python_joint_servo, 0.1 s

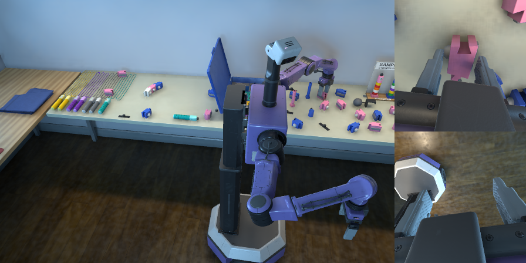R joints 103 102 96 117 43 139 142, 350 -481 250, 0 0 -100, 0 -100 0, 94. L joints 106 49 -16 36 26 -76 -81, 444 721 48, 0 0 -100, -76 -65 0, 49. Torso joints 688. Base. Camera -20 -1234 1298, -17 74 -65, 98 18 -5
right.servo_j([1.804, 1.788, 1.680, 2.036, 0.750, 2.428, 2.474])
right.gripper.move(0.094)
left.servo_j([1.849, 0.858, -0.286, 0.635, 0.448, -1.320, -1.418])
left.gripper.move(0.049)
torso.move(0.688)
base.move(0.000, 0.000, 0.000)

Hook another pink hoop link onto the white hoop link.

left.servo_j([1.832, 0.860, -0.277, 0.630, 0.451, -1.310, -1.423])
